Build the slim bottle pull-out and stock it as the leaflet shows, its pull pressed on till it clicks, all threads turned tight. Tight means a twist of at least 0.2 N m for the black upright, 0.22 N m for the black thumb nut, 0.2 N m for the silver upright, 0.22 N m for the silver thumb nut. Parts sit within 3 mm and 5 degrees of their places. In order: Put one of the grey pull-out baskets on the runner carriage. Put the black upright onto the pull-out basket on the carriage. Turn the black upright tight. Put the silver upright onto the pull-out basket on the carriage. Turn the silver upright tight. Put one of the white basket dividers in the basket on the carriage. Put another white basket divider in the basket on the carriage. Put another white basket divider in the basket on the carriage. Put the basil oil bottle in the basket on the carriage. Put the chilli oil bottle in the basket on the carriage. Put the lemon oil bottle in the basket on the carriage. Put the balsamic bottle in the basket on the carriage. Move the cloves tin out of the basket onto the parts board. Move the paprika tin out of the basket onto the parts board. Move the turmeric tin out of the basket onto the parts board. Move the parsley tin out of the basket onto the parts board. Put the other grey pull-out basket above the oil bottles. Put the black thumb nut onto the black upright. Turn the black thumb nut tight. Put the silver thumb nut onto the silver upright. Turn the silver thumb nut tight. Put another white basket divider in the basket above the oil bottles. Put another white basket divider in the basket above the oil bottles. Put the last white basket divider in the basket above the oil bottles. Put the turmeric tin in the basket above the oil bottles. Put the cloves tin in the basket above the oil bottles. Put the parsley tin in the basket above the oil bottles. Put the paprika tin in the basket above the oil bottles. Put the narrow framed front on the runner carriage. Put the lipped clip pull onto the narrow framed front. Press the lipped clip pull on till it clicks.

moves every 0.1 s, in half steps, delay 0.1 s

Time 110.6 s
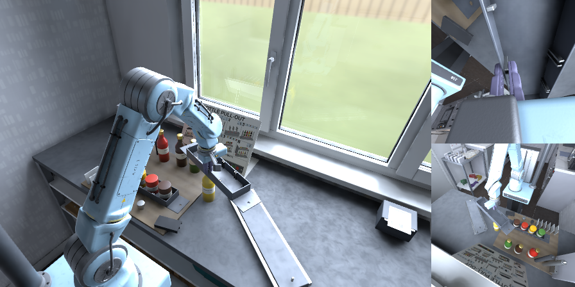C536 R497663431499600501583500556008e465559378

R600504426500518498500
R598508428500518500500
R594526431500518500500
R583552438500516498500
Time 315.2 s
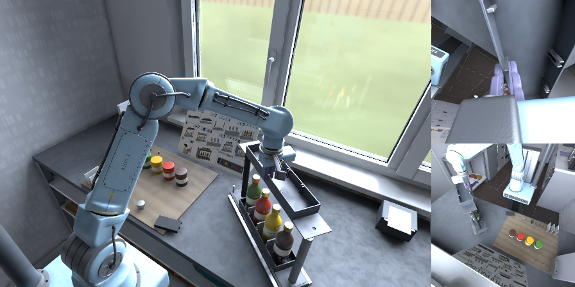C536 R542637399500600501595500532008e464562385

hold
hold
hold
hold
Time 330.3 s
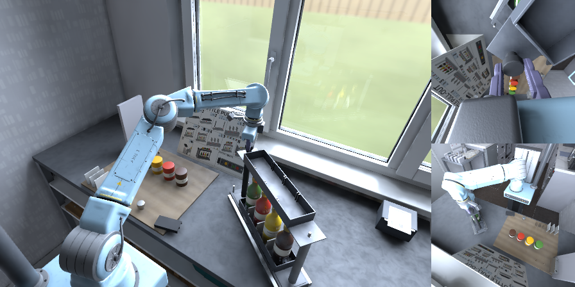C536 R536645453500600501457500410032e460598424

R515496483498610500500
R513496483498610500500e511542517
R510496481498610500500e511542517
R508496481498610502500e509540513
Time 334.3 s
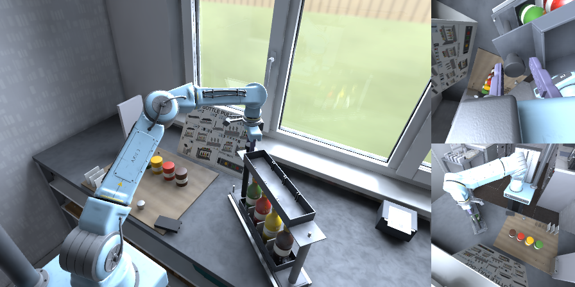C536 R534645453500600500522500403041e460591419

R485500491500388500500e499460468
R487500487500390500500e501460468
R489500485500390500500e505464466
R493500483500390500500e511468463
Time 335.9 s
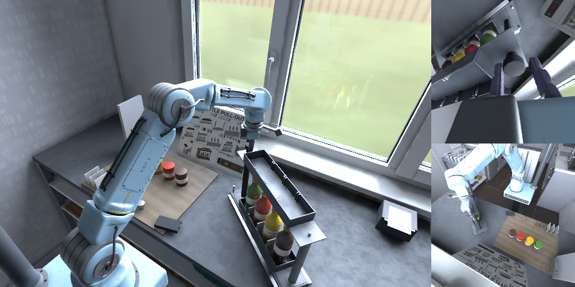C536 R535645444500600500498500600041e473573395

hold
R500500502500500500460
hold
hold
hold
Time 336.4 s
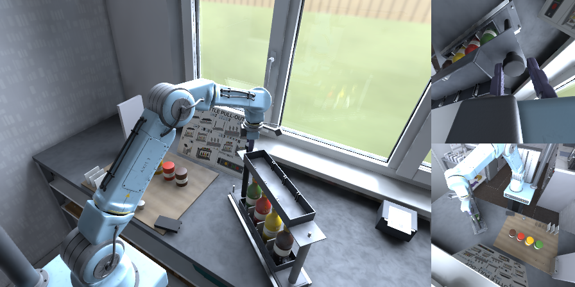C536 R535645445500600500498500600033e473574395

hold
hold
R496500502500522500500
R490500501500564500500
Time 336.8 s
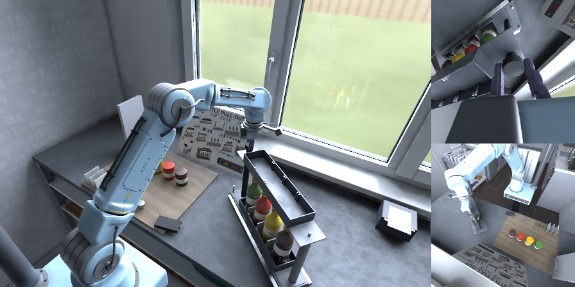C536 R535645445500600500498500600032e473574395

R488500505500596500500
R487500507500608500500
R487500509500610498500
R491500511500612498500
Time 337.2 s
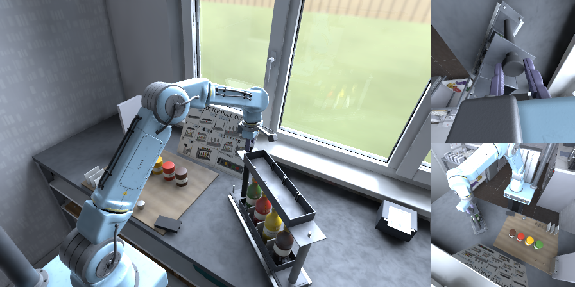C536 R533645445500600500557500582032e469574399

R493500513500610500500
R497500516500612498500
R501500516500614498500e477522538
R505500516500616498500e481528541
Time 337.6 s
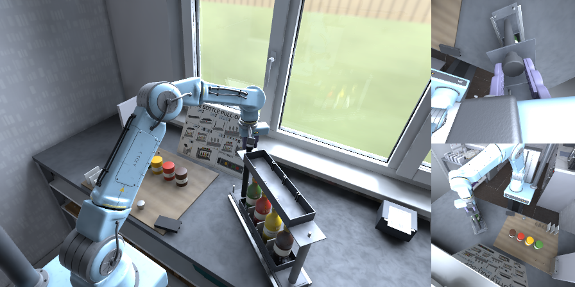C536 R531645448500600500599500511032e464576404

R509500515500616498500e485532539
R513500513498616498500e489536537
R515500511498616498500e495538536
R519498508498616498500e497540534
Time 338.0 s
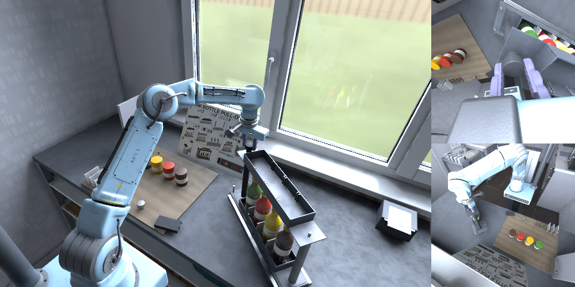C536 R532645452500600500573500431032e461583413

R520498504498614498500e501542532
R522498500498614498500e504540528
R522498496498616498500e506542527
R521498492496616498500
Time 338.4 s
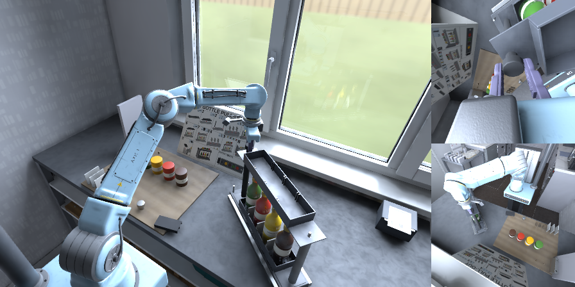C536 R534645453499600500505501400032e460591419

R521498490496616498500
R517496485496614500500
R515496483498614500500e506540521
R512496481498616500500e506542521
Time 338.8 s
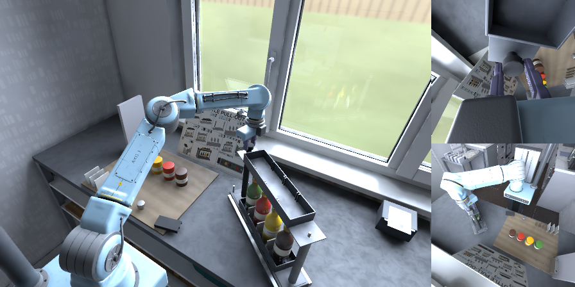C536 R538645452500600501420500441032e461599424

R510496481498614500500e507542519
R506496480498614502500
R502494480498616502500
R497494482500614500500
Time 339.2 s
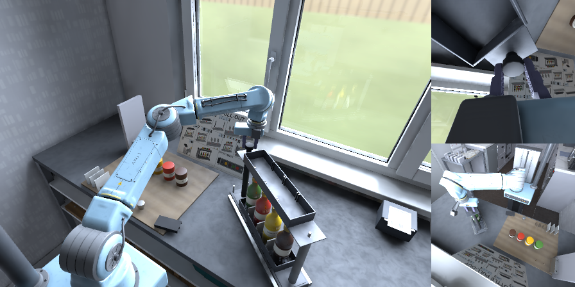C536 R538646448500600500403500524032e461608429

R495494484500614500500e501544516
R491494485500618500500e501548516
R491494489502616500500e501542512
R489492493502616498500e501544512
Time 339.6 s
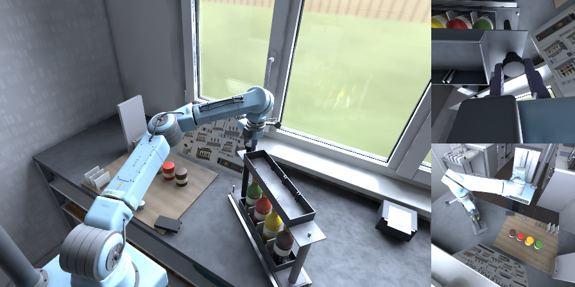C536 R536646446499600500455500589032e460618433

R490492495500604498500e501542510
R496492498500566498500
hold
hold
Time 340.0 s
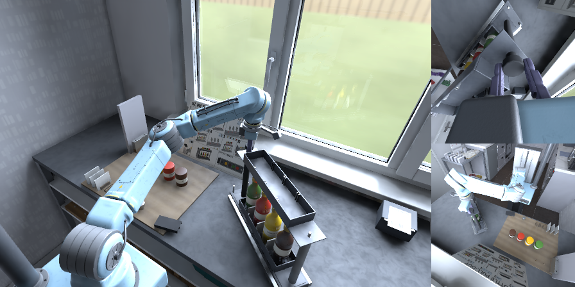C536 R534646445499600500523500597032e460626435

R504492496502502498510
R504492496502502498509
hold
hold
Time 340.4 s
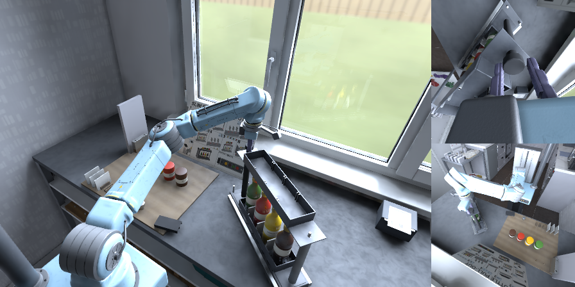C536 R534645445499600501525499597041e460625435

hold
R500500498
R498500496
R502500494500474500500e492472495
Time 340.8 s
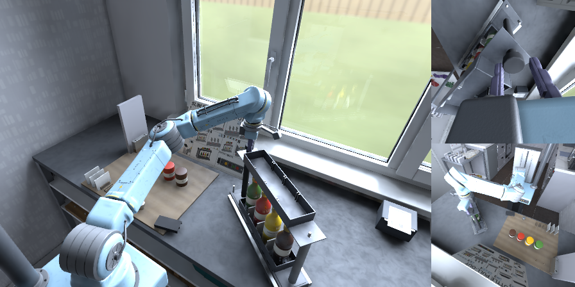C536 R534645445500600501525499597041e460626435

R510500497498434500500
R514500501500408500500
R518500503500396500500
R517500507500388500500
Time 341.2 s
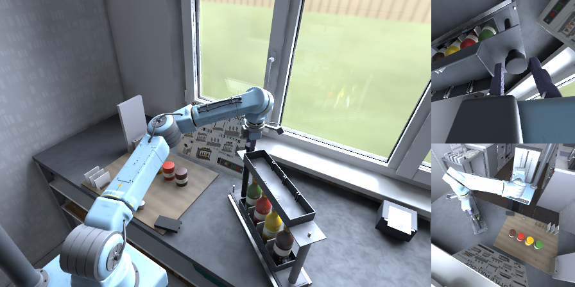C536 R536645444499600500473499596041e459618433

R515500511500388500500e510458481
R513500515500386500500e510462481
R509500517500384500500e510462481
R505500516500384500500
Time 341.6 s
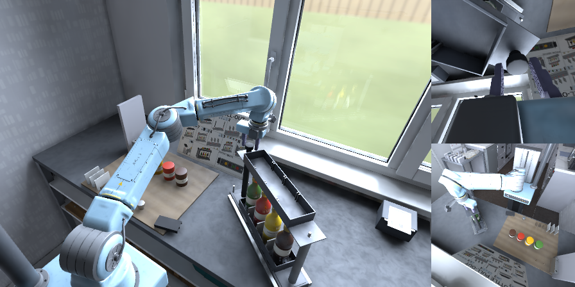C536 R539645447499600500409499541041e461609429

R501500518500386500500
R497500518500386500500
R493500517500386500500e501470482
R489500515498386500500e499472484
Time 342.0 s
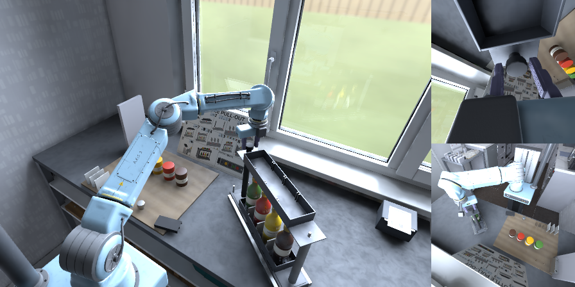C536 R539645451500600500410500456041e463600424

R487502513498384500500e497468482
R483500509500384500500e495464482
R482500505500388502500e494464479
R480500502500386502500e494462475
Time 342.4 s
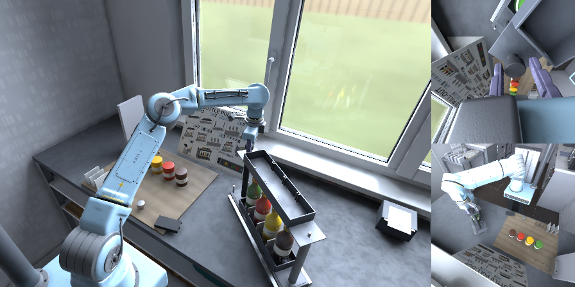C536 R536645453500600499477500403041e462593420

R482500499500386500500e496462474
R482500495500384500500e496462470
R483500491500386500500e501462468
R487500487500386500500e503464466
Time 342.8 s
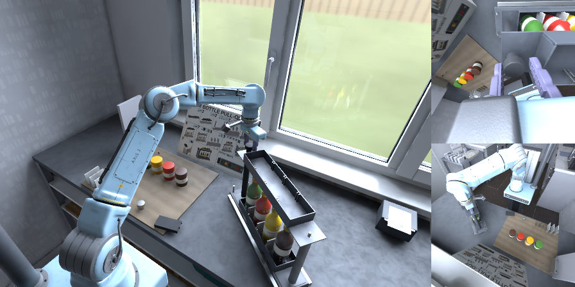C536 R532645453501600500560500420041e461584414

R489500485500386500500e507466464
R493500483500388500500e511470463
R497500482500390500500e515474463
R499500482500390500500e519478465
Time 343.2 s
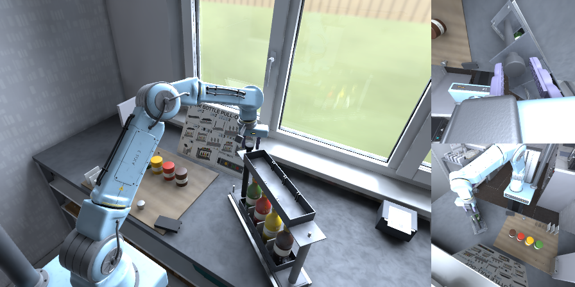C536 R530645449501600500600499494041e463577406

R503500484500392500500e521482468
R507498487500390502500e525486468
R511498487500392502500e528492470
R515500489500394500500e528496472
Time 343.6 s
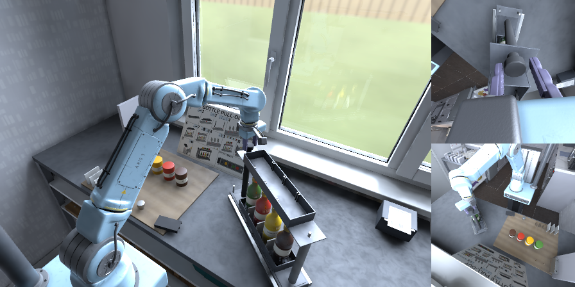C536 R532645446500600500572500570041e468573399

R515500493502394500500e528500476
R516500497500396502500
R514500499500424500500
R506502502500466500500
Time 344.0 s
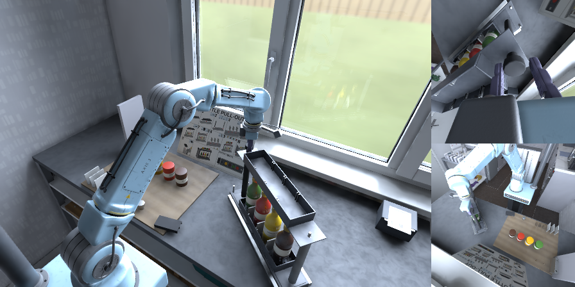C536 R535645444500600500502500600041e474573394

R500500504
hold
hold
R500500504502500500460
hold
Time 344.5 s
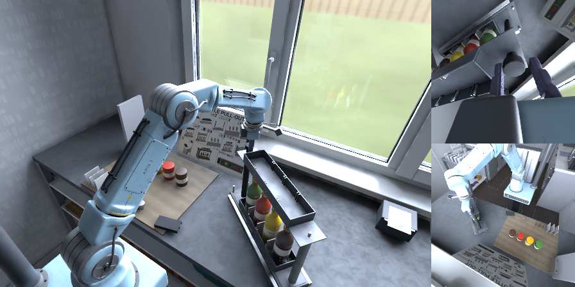C536 R535645444500600500495500600041e475573393

hold
hold
R500500502
hold
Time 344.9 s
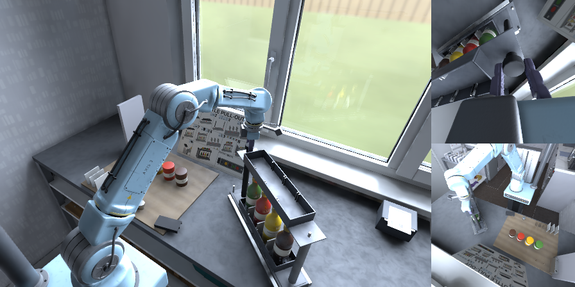C536 R535645445500600501494499600032e475573393

R498500502500512500500
R492500501500550500500
R488500503500588500500
R486500505500604500500
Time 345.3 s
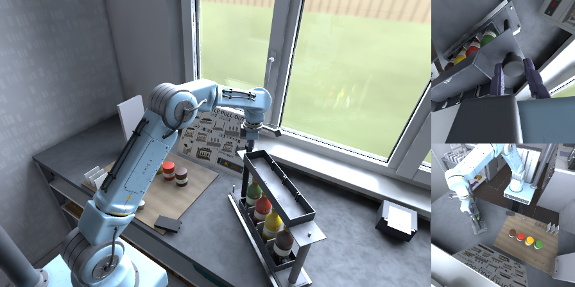C536 R535645445500600501510499599031e474573394

R487500507500604500500
R489500511500608500500
R491500513500610500500
R495500514500610500500
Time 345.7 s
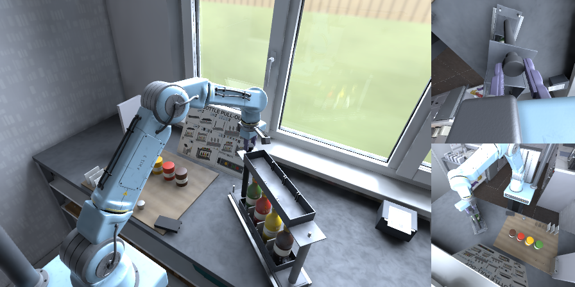C536 R532645446500600501579499561031e469573398

R499500516500610500500
R503500516498610500500e479522538
R505500514498610500500e481526541
R509500513500610498500e487528537
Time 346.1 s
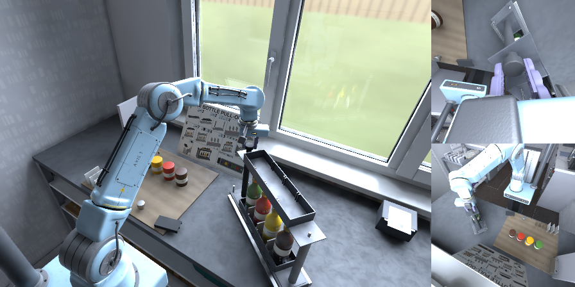C536 R531645449500600501598500482031e464576405

R513500511500610498500
R515500509498612498500
R518500505498610498500
R520500504498612498500
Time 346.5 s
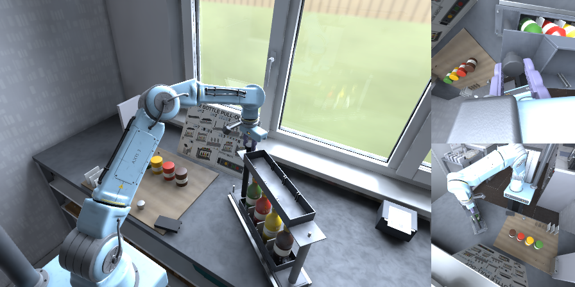C536 R532645452500600500553500415031e462583412

R520498500498610498500e499540532
R520498496498610498500
R521498492498612498500
R519498489498612498500
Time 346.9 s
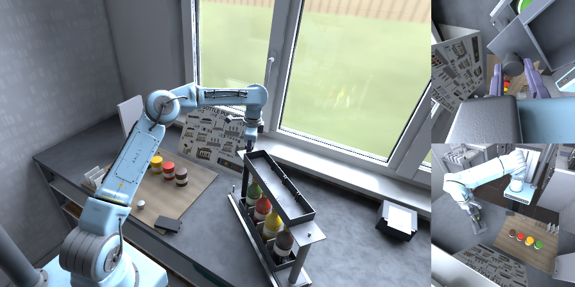C536 R535645453500600500472500404031e462590419

R517498487498610500500
R515498485498608500500e502538522
R511496483498610500500e500540524
R508496481498612500500
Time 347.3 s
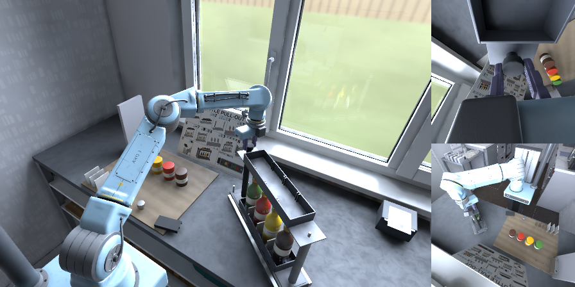C536 R538646451500600500410500457032e462597423

R506496480498612500500
R502496480498612500500
R499496482500610500500e498540520
R495496484500610500500e498544520
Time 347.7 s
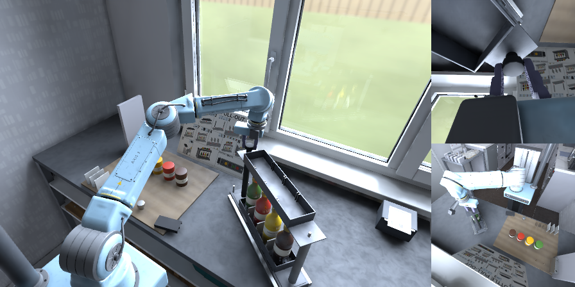C536 R538646448500600500408500540032e460605428

R493494485500610500500e497542518
R491494489500610500500e499542516
R491494491500610500500e499542514
R490494495500612498500e501544514
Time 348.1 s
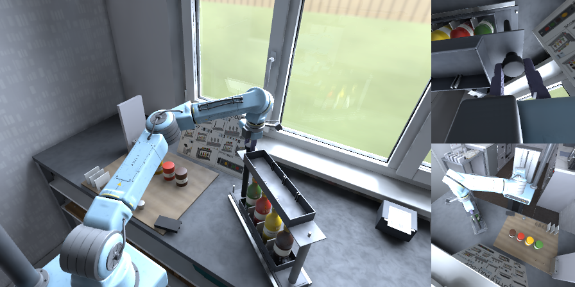C536 R536646446499600500468500595032e459615432

R490492497500608498500e501544512
R496492500500570498500
R502492498500526498500
hold
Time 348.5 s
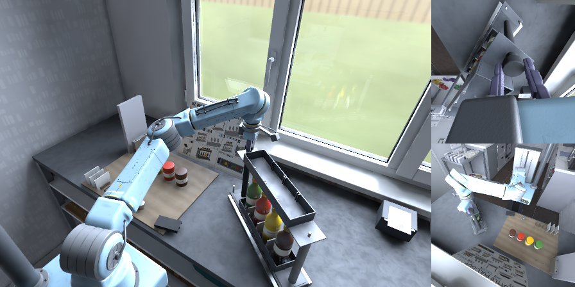C536 R533646446499600500537500593031e458624435

hold
R504492496500500498510
hold
hold
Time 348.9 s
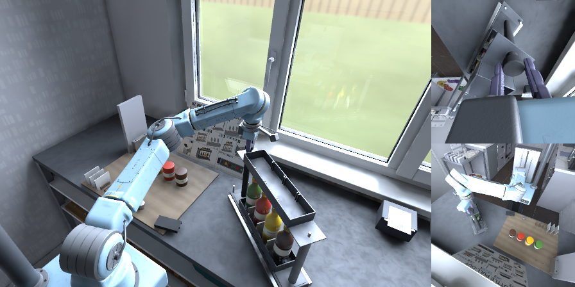C536 R533646445499600500539500592035e458624435

hold
hold
R498502496
R502502494500480500500
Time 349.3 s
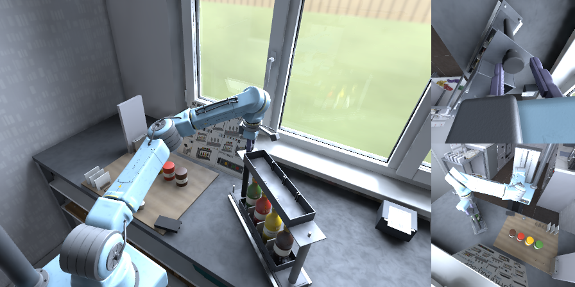C536 R533645445500600501539500592042e459624435

R510500495500434500500
R516500497500400500500
R518500501500390500500
R518500505500386500500
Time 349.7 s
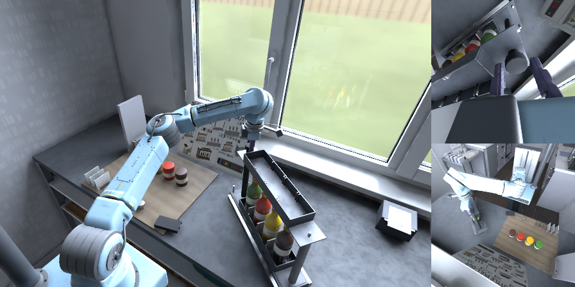C536 R536646444499600500486500599042e459618433

R515500507500388500500e510458481
R513500511500388500500e512462481
R511500515500388500500e512462479
R509500517500386500500e512460477
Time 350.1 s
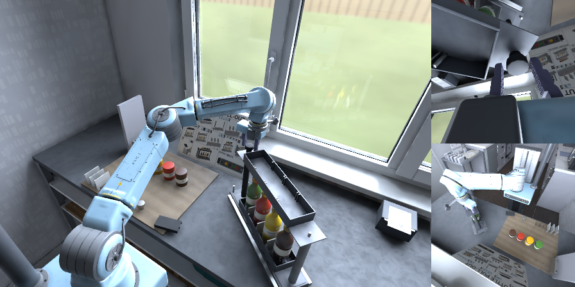C536 R539646446499600500415499553042e461608429

R505500518500390500500e510464479
R501500518500390500500e508468481
R495500518500388500500e506468480
R491500517500388500500e504466480
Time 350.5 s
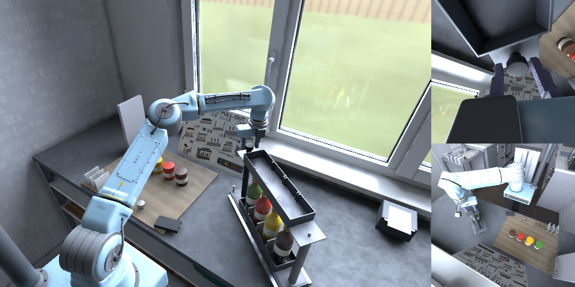C536 R540646450500600500404500471042e463600424

R489500515500388500500e501468482
R485500511500386500500e497468482
R483500509498390502500
R481500507498388500500
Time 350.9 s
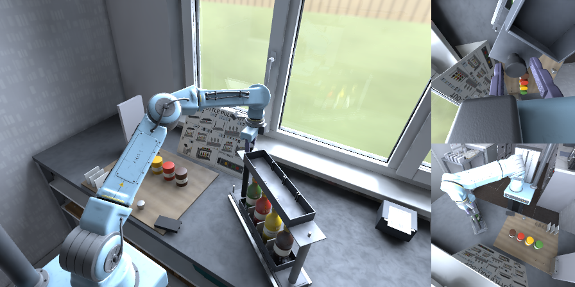C536 R537646453500600500460500409042e463593420

R482500503500388500500
R480500496500388500500
R483500493500388500500e496466474
R483500491500386502500e498468472
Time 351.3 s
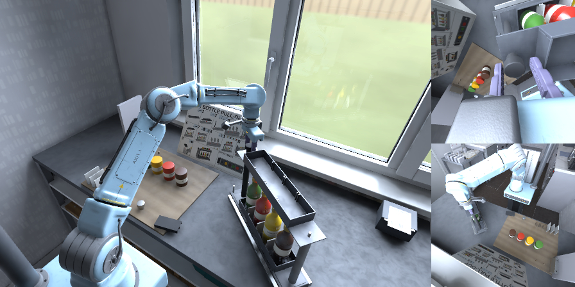C536 R533645453501600500543500410042e462585414

R487500487500388502500e505468468
R491500483500388500500
R493500483500388500500
R497498484500388500500
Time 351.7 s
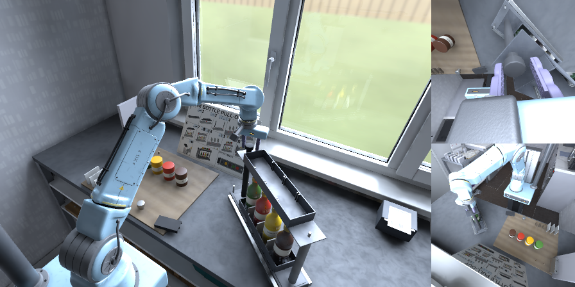C536 R531646450500600500593500463042e463578407

R501498482500390500500
R503500482500394500500
R507500485500394500500e520490474
R511500489500392502500e522494476
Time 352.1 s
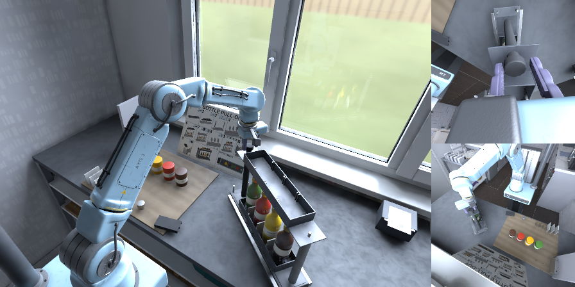C536 R531645447501600500590499544042e468573399

R513500491500392502500e528498476
R515500493502404500500e526500478
R510500499502442500500
R504500504
